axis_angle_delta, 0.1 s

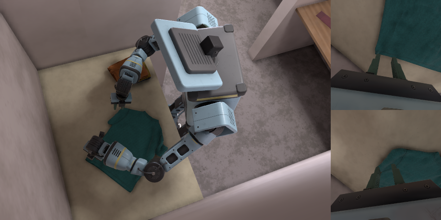R 420 -2 89, 18 16 -97, -98 -6 -19, 32. L 561 270 92, 13 2 -99, -79 61 -9, 32. Base. Camera 381 623 1670, -13 -35 -93, -99 10 11

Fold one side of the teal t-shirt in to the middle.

right position: 0.0 0.3 0.0; rotation: -0.10 -0.02 0.99 9.0
left position: 0.0 0.0 0.0
